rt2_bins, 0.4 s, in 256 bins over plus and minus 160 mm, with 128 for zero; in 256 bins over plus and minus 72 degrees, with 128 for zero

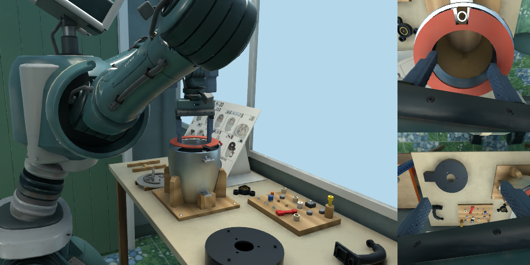R 218 -244 1163, 3 1 -100, -22 97 0, 110. L 367 33 978, 0 0 -100, -97 26 0, 80. Base. Camera -63 -829 1207, 45 87 -21, 89 -46 1

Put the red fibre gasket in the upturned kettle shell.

0 128 128 128 128 128 128 0 128 128 121 128 128 128 63 128 128 128
